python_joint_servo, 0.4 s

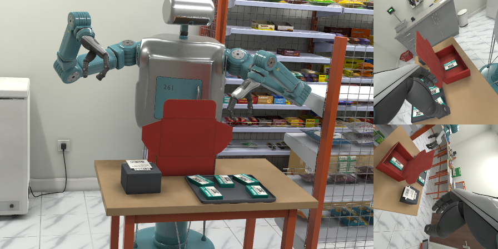R joints 75 45 -25 98 80 -94 -46, 551 -272 1166, 46 -12 -88, 25 97 0, 40, tips 15 20 124, 21 74 126, 4 75 125. L joints 55 60 -26 121 92 -97 -1, 391 267 1039, -21 11 -97, -57 79 22, 64, tips 15 -7 125, 21 -86 126, 4 -86 126. Torso joints 300. Base. Camera 2338 185 1462, -97 -6 -24, -8 99 7
right.servo_j([1.315, 0.778, -0.430, 1.707, 1.393, -1.649, -0.804])
right.gripper.move(0.040)
right.move_thumb(0.015, 0.020, 0.124)
right.move_index(0.021, 0.074, 0.126)
right.move_middle(0.004, 0.075, 0.125)
left.servo_j([0.959, 1.051, -0.459, 2.114, 1.606, -1.691, -0.016])
left.gripper.move(0.064)
left.move_thumb(0.015, -0.007, 0.125)
left.move_index(0.021, -0.086, 0.126)
left.move_middle(0.004, -0.086, 0.126)
torso.move(0.300)
base.move(0.000, 0.000, 0.000)

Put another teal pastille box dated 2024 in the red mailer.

left.servo_j([0.849, 1.072, -0.454, 1.909, 1.419, -1.531, -0.335])
left.gripper.move(0.065)
left.move_index(0.021, -0.087, 0.126)
